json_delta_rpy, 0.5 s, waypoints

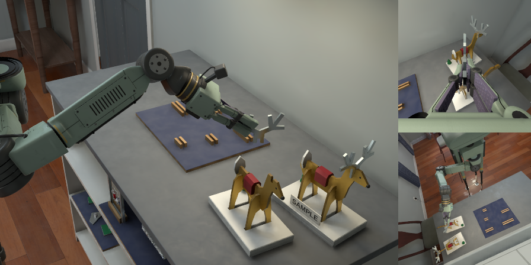R 694 -425 1086, 73 -38 -58, -46 -89 0, 5. Base. Camera 165 -1212 1677, 39 74 -55, 89 -46 1

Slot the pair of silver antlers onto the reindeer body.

{"arm": {"position": {"x": -27.7, "y": -105.5, "z": 8.4}, "rotation": {"roll": -0.4, "pitch": 0.1, "yaw": 22.4}, "grip": 0.00}, "base": {"forward": 0.0, "left": 0.1, "turn_left": 0.0}}
